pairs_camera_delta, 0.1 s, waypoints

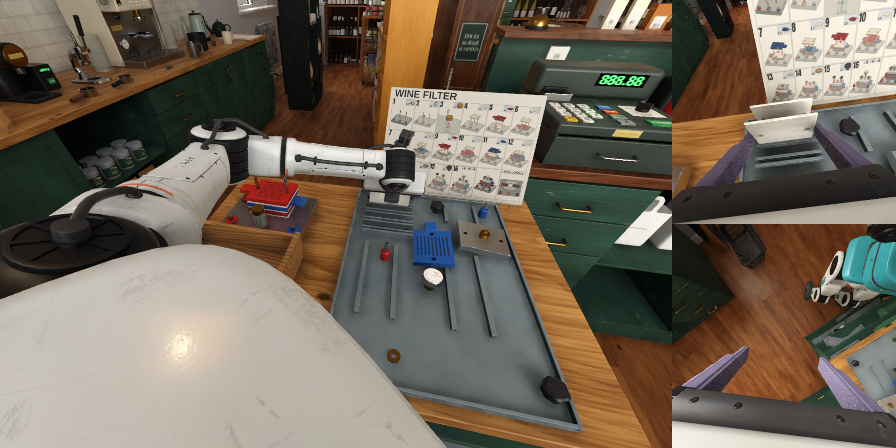R 482 232 -135, 0 75 66, -59 -54 61, 128. L 148 -84 761, 14 7 99, 98 12 -15, 109. Base. Head 54 41. Camera 504, 0 -75 -66

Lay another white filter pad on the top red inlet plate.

R: position x=+0 y=+0 z=+0 | L: position x=-32 y=-32 z=-30 rotation rx=-2.7 ry=-1.3 rz=-17.4 grip=-10 | base forward=+0 left=+0 turn_left=+0.0 | head pan=-0.7 tilt=+0.0
